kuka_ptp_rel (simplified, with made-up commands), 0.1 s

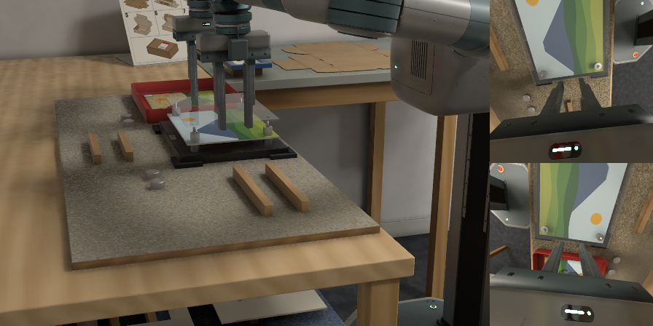R joints 110 32 -101 109 -75 85 -15, 555 -125 89, 0 -2 -100, 100 0 0, 39. L joints 103 34 -93 109 102 -92 -15, 555 138 88, 0 2 -100, -100 0 0, 39. Torso joints 580. Base. Camera 882 1459 452, -24 -92 -31, -97 26 -1

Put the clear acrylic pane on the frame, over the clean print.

R: PTP_REL {A1 -0.25, A2 0.01, A3 -0.12, A4 0.10, A5 -0.29, A6 -0.20, A7 0.09}
L: PTP_REL {A1 -0.25, A2 -0.03, A3 -0.10, A4 0.22, A5 -0.27, A6 0.21, A7 0.22}
